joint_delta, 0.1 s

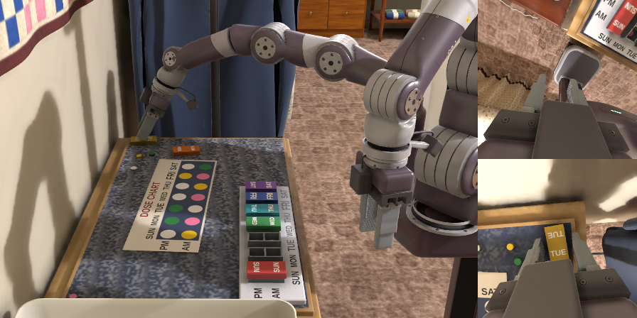R joints 25 69 3 40 19 45 -41, 684 -421 827, 46 4 -89, 10 -100 1, 51. L joints 40 -17 11 138 0 49 -26, 213 316 963, 1 0 -100, 25 -97 0, 40. Torso joints 602. Base. Camera 430 1117 1466, 0 -90 -43, -100 0 0

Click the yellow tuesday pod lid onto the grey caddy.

R498515499491506499499500 L499501500500500500501500 B500500500
